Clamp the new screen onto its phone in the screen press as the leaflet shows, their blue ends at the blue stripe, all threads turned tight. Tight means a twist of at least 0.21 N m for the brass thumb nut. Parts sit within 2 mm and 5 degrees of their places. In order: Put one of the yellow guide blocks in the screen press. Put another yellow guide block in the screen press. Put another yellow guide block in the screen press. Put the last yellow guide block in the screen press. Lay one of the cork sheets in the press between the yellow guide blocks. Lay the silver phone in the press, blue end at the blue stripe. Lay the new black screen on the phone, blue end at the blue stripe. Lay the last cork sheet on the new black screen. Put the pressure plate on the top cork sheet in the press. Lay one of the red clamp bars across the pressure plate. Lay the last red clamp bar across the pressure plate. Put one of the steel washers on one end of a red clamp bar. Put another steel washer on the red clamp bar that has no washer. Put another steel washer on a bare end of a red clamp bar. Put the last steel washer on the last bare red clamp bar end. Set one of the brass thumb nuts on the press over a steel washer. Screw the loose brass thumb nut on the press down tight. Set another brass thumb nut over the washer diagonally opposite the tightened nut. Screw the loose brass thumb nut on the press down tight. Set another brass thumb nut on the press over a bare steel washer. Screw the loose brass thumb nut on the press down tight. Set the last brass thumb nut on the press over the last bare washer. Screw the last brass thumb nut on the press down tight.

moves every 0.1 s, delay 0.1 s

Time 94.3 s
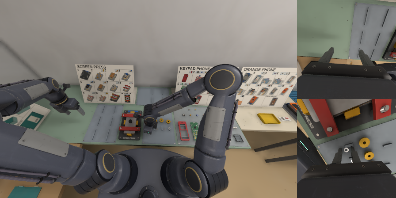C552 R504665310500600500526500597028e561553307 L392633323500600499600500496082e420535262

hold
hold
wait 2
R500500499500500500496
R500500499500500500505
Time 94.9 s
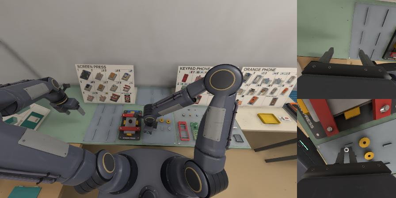C552 R504665310500600500526500597014e561553307 L392633323500600499600500496082e420535262

hold
hold
R498490499
R494480499
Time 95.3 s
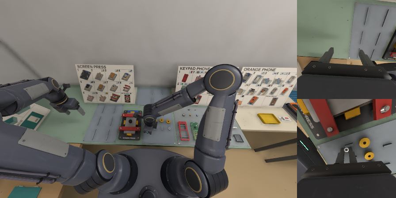C552 R503664310500600500526500597014e561552307 L392633323500600499600500496082e420535262

R484472498
R474469497e493495495
R468471496e486498499
R468478496e482500502
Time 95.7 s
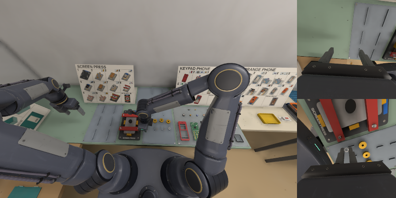C552 R494651309500600500526500597014e559550304 L392633323500600499600500496082e420535262

R474490497
R485502498
R494505499
hold
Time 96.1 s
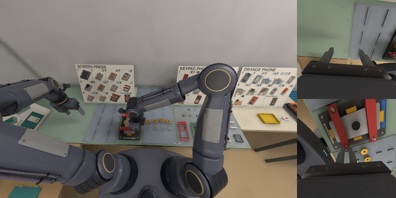C552 R486650308501600500526500597014e553551306 L392633323500600499600500496082e420535262

hold
hold
R501501499
R501503499
R501506499
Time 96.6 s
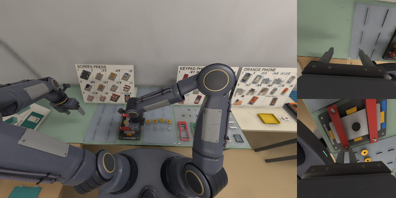C552 R486651308500600500526500597014e552551306 L392633323500600499600500496082e420535262

R501508499
R501507499
R501505499
R501503499
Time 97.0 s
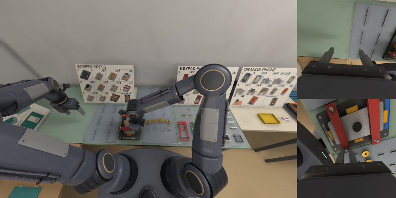C552 R486654308500600500526500597014e551552307 L392633323500600499600500496082e420535262

hold
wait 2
R501500499500500500514
hold
hold
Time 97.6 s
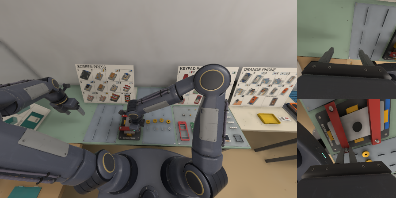C552 R486654308500600500526500597016e551552307 L392633323500600499600500496082e420535262

hold
R503495500
R506487500
R517485500
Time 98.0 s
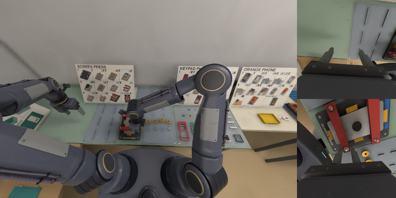C552 R487652309500600500526500597028e553551306 L392633323500600499600500496082e420535262

R532491501
R543498502
R547503502
R548507502e536496485
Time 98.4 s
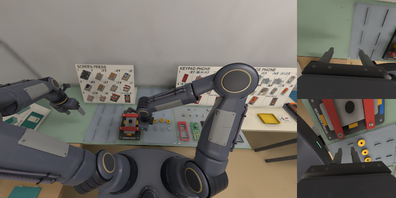C552 R500650309500600500526500597028e563548302 L392633323500600499600500496082e420535262

R547508502e534497483
R547507502e532496481
R544506502
R536505502
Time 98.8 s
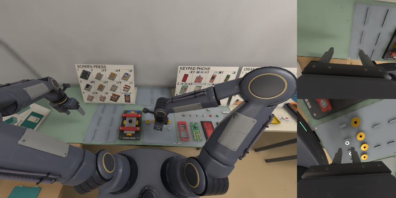C552 R520653311500600500526500597028e577546294 L392633324500600500600500496082e420535262

R527504502
R517503500
R507501499
hold
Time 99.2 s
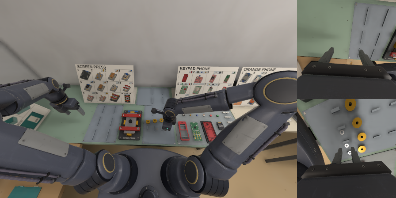C552 R530655311500600500526500597028e584545288 L391633324500600499600500496082e420535262

hold
hold
R500505500501492500500
R499510500501484501500
R499513499500483501500
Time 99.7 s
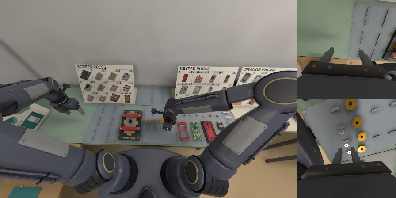C552 R530657312500600501518499598028e584546290 L392633324500600499600500496082e420535262

R500513499500485500500
R500513499500491500500
R500512499
R501510499
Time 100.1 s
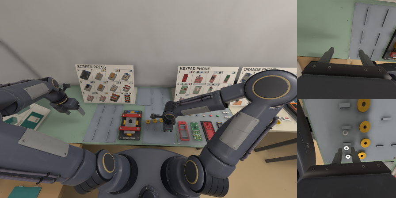C552 R529662311500600500501500600028e584549294 L392633323500600499600500496082e420535262

R500508499
R500505499
hold
R501501499
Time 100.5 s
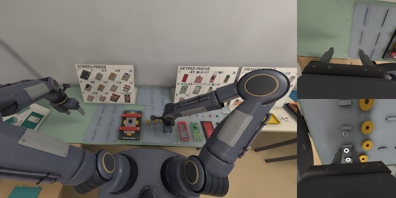C552 R529665311500600500500500600028e583551297 L392633323500600500600500496082e420535262

hold
R501501499500500500482
R501500500
hold
R501499500
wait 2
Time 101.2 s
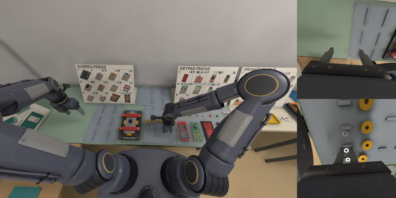C552 R530665312500600500500500600015e583551297 L392633324500600499600500496082e420535262

hold
R500499499501500500495
R500500499501500500504
hold
hold
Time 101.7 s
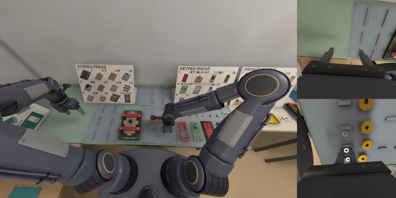C552 R529665312500600501500499600015e583550297 L392633323500600499600500496082e420535262

R496490501
R490481504
R477478510e494500503
R464481516
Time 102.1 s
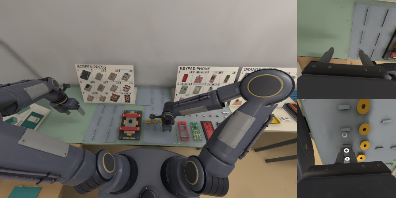C552 R527661313500600501500499600015e582549295 L392633323500600499600500496082e420535262

R456483521
R454485522
R454487521
R454488521
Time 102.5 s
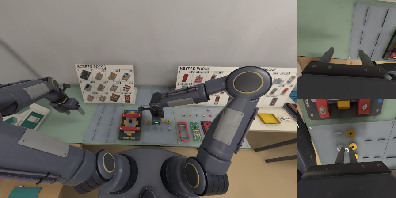C552 R510654321500600500500500600015e573552303 L392633323500600499600500496082e420535262

R456489520500500501500
R459490519
R469497514
R480503509
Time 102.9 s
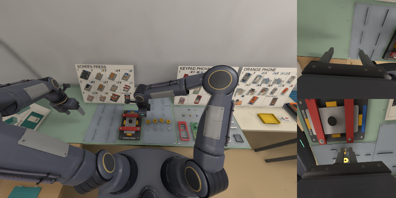C552 R491649330500600500500500600015e560557311 L392633323500600499600500496082e420535262

R491503504
hold
hold
hold
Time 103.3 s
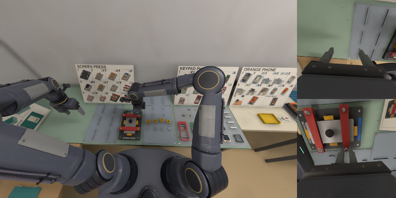C552 R486650333499600500500500600015e555559313 L392633323500600499600500496082e420535261

R502502499
R502504499
R502506499e500506505
R501507499
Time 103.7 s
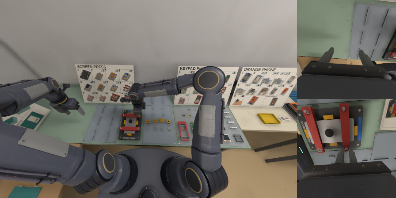C552 R486651333499600500500500600015e555560314 L392633323500600499600500496082e420535262

R501507499
R501506499
hold
hold
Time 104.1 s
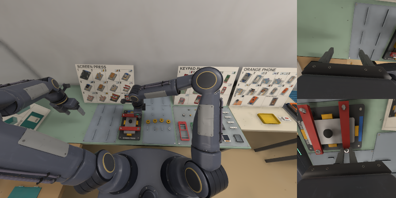C552 R486654332499600500500500600015e555561315 L392633323500600499600500496082e420535262

hold
R501500500500500500513
hold
R501500499
hold
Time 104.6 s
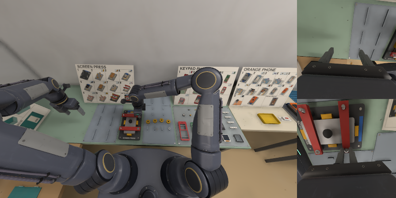C552 R486654333500600500500500600026e555561315 L392633323500600499600500496082e420535262

hold
hold
R503494498500498500500
R508486496500493500500
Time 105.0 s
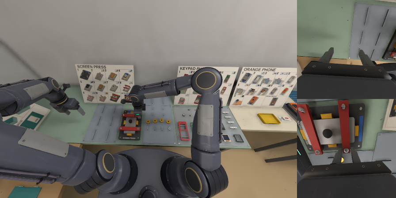C552 R486654332500600500499500600028e555561315 L392633323500600499600500496082e420535262

R519485492500484500500
R532490487500473500500
R541497484500466500500
R544502483500463500500
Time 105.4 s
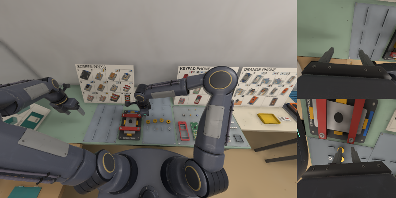C552 R496650329500600500471500596028e563558312 L392633323500600499600500496082e420535262

R544504482500462500500e542500487
R543504482500462500500e541501485
R544504482500462500500e540501481
R544504482500462499500e538500477
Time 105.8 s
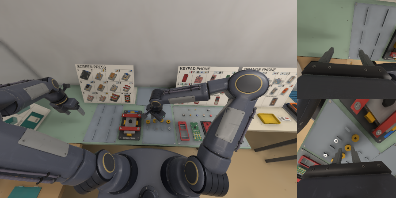C552 R514651321499600500424499565028e581557306 L392633323500600499600500496082e420535262

R543504482500463499500e536500475
R541504484500465500500e534501473
R535505486500469500500
R525505489500478500500
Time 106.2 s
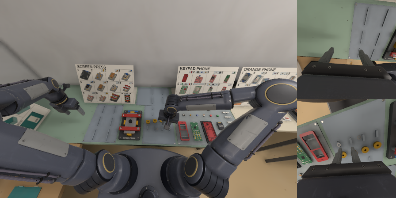C552 R534653314499600500401499513028e599557292 L391633323500600499600500496082e420535262

R515504493500486499500
R507502497
hold
hold
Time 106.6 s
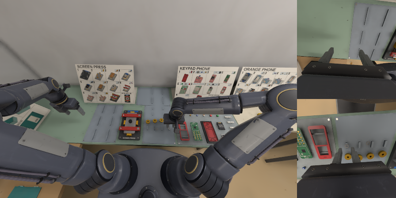C552 R538655312500600500400500500028e602557289 L391633324500600499600500496082e420535262

hold
R500509498
R499518498
R499520499
R500516499
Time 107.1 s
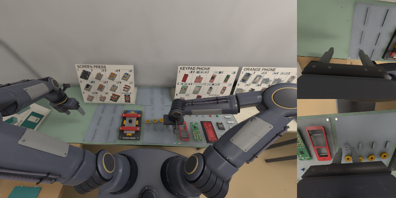C552 R537659312500600500400500500028e601559292 L391633324500600500600500496082e420535262

R500509499
R500503499
hold
hold
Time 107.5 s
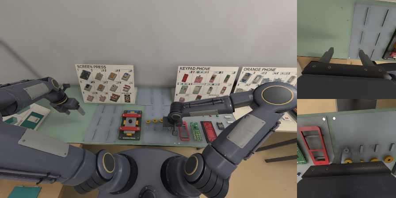C552 R537663312500600500400500500028e601562296 L391633323500600499600500496082e420535262

R501499499500500500483
hold
hold
hold
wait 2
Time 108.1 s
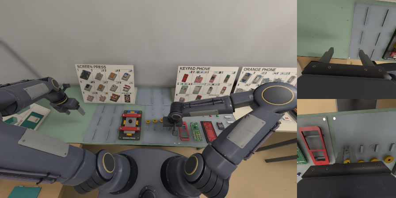C552 R537663312500600500400500500015e601562296 L391633323500600499600500496082e420535262

hold
R500500499500500501495
R500500499500500501504
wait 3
R499488499
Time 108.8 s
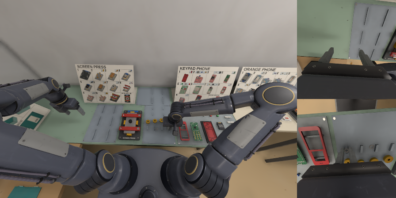C552 R537663312499600500400499500015e601562295 L391633323500600499600500496082e420535262

R497475499
R486467499
R471468498e485492506
R458479498
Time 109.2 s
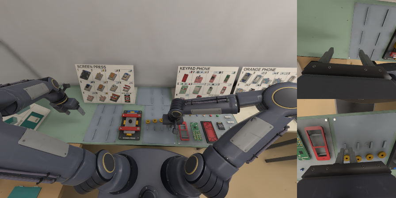C552 R535654312499600500400499500015e600557291 L391633324500600500600500496082e420535262

R450491497
R446498497
R447499497500500500500
R446499497
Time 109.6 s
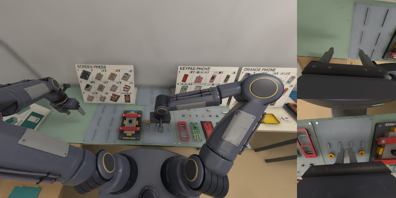C552 R512649311500600499400500500015e580559307 L392633323500600499600500496082e420535262

R446499497e451511525
R446499497e450512521
R446499497e450511516
R447499497e450510511
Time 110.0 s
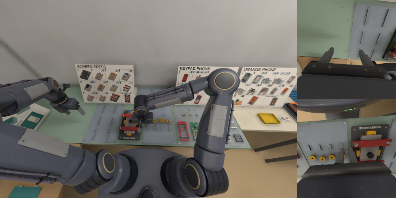C552 R491649310500600499400500500015e564562315 L392633323500600499600500496082e420535262

R447499497e450511507
R449499497e452511503
R453500497e456511500
R465503498e466510499
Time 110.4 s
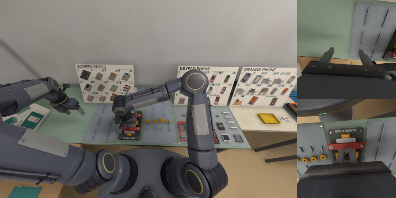C552 R468649310500600499400500500015e543567318 L392633323500600499600500496082e421535262

R477506498e477509500
R489504499
R497501499
hold
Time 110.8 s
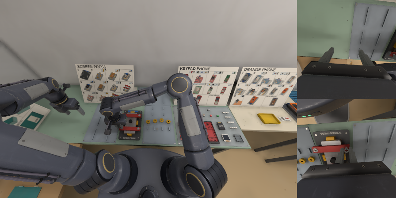C552 R457651309500600499400500500015e532570318 L392633323500600500600500496082e421535262

hold
R502501499
R503503499501500500500
R502505499
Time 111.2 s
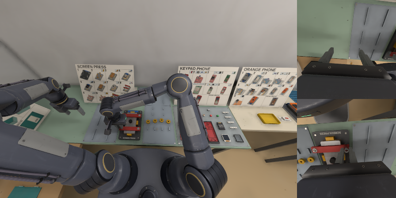C552 R457651309500600500400500500015e532570318 L392633323500600499600500496082e421535262

R501506499
R501506499
R501504499
R501502499
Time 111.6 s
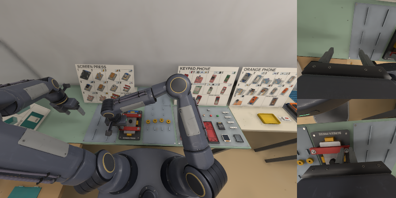C552 R457654309500600500400500500015e532571319 L392633323500600499600500496082e421535262

hold
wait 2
R501499499500500500513
hold
hold
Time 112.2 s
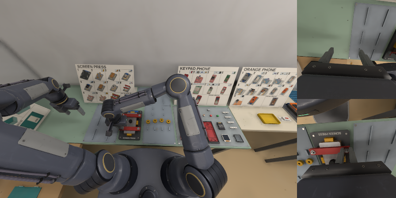C552 R457654309500600500400500500015e531571319 L392633323500600499600500496082e421535262

hold
hold
hold
R504495499500503500500
R509486500500507500500
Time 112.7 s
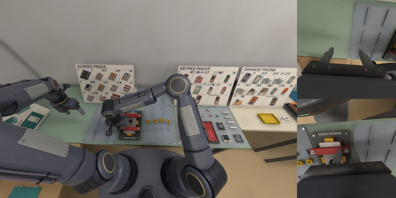C552 R458654309500600500400500501028e532571319 L392633323500600499600500496082e421535262

R520483500500516500500
R532487501500528500500
R541494501500535500500
R544498501500537500500e536481491
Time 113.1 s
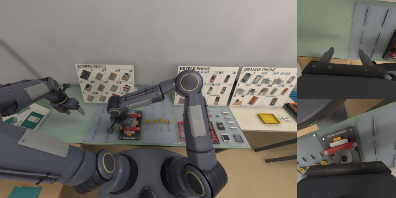C552 R468648310500600500405500531028e539565316 L392633323500600499600500496082e421535262

R544500501500538500500e536482489
R545500501500539500500
R545500501500539500500
R545500501499538499500
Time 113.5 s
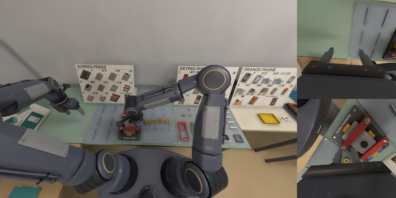C552 R486649310500600501437499577028e555556311 L392633323500600499600500496082e420535262

R544500501499538499500
R545500501500539500500
R543502501500537500500
R541506501500536500500
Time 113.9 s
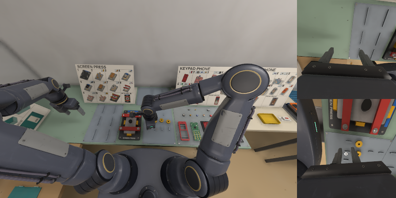C552 R505649311500600500489500599028e568548300 L392633323500600499600500496082e420535262

R533510501500529499500
R521514500500517499500
R510513500500508500500e503505505
R504507499
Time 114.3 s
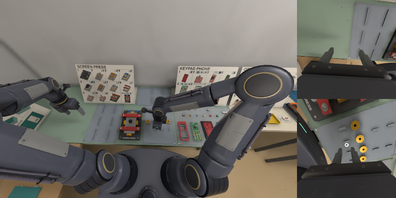C552 R517654312500600500525500597028e574544294 L392633324500600499600500496082e420535262

hold
hold
hold
R500505500500492500500
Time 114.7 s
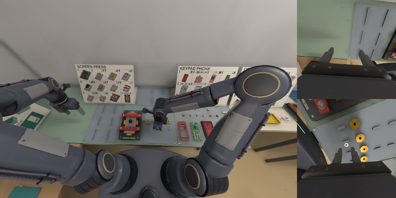C552 R517655312500600500526500597028e574545295 L392633324500600500600500496082e420535262

R500510500500484500500
R500514500500482500500
R500514499500484500500
R500513499500491500500
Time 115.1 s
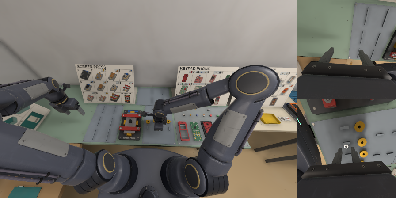C552 R517660312500600500503500600028e573549300 L392633323500600499600500496082e420535262

R500511499
R500510499
R501508499
R501505499
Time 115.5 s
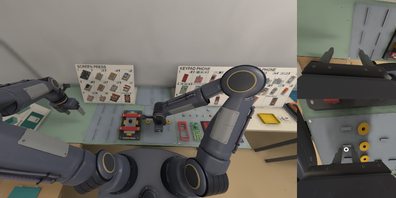C552 R517664312500600500500500600028e572551302 L392633323500600499600500496082e420535262

hold
hold
R501500499500500500483
R501499499
hold
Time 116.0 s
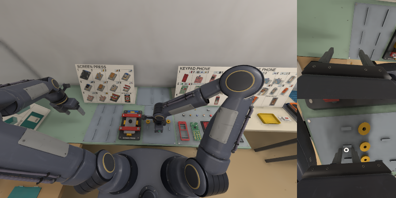C552 R517665312500600500500500600028e571551303 L392633323500600499600500496082e420535262

hold
hold
hold
R500499499500500500496
R500499499500500500505
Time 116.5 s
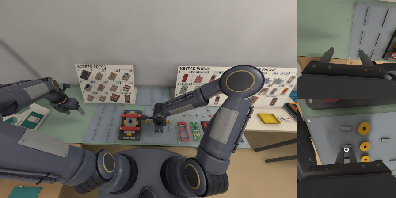C552 R517665312500600500500500600014e572551303 L392633323500600499600500496082e420535262

hold
hold
hold
hold
R501500499500500500519
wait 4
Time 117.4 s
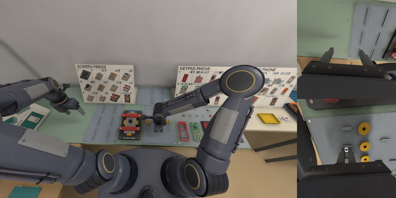C552 R517665312500600500500500600016e572551303 L392633323500600499600500496082e420535262

hold
R500499499
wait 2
R501489499
R501479499
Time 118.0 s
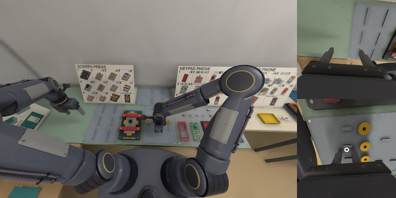C552 R517665312500600500500500600028e572551303 L392633323500600499600500496082e420535262

R501477499
R501481499
R501488499
hold
